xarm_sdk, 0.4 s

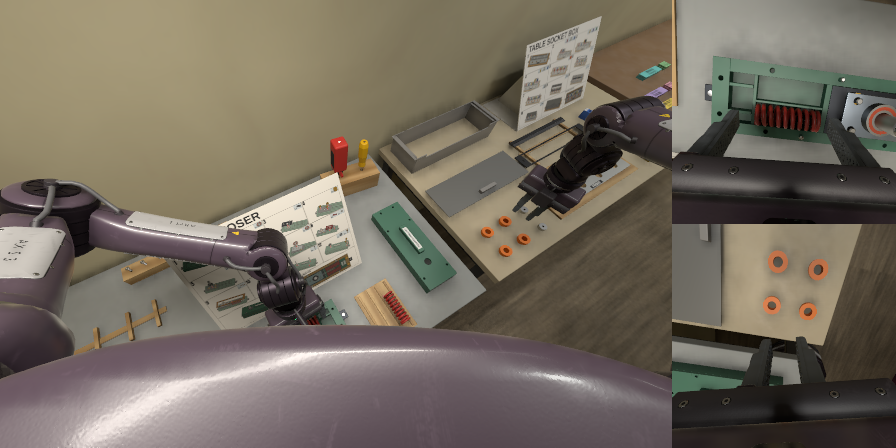R 496 -491 179, 0 0 -100, -71 -71 -1, 26. L 232 79 74, -17 -11 -98, -54 84 0, 97. Base. Head 0 60. Camera 123 -2 768, 50 0 -87, 0 -100 0
right.set_servo_cartesian([495.9, -490.5, 179.4, -179.7, 0.0, -45.0])
right.set_gripper_position(199)
left.set_servo_cartesian([231.6, 79.0, 74.3, -179.9, -12.0, -147.3])
left.set_gripper_position(753)
base.move(0.0, 0.0, 0.0)
head.move(0.0, 60.1)

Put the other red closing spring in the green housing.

right.set_servo_cartesian([496.0, -490.9, 179.1, -179.6, 0.0, -45.0])
left.set_servo_cartesian([240.1, 37.2, 89.1, -180.1, -11.9, -133.1])
left.set_gripper_position(807)
base.move(0.1, -0.1, 0.0)
head.move(0.0, 60.0)
